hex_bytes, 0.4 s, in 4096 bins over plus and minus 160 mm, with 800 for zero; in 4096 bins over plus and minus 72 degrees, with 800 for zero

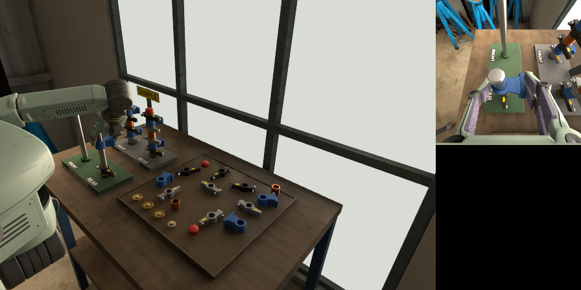R -390 451 879, -46 78 42, 67 0 74, 61. Base. Camera 1443, 1 47 88, 100 -2 0

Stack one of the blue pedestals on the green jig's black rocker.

644800A1880681A7FD922800800800
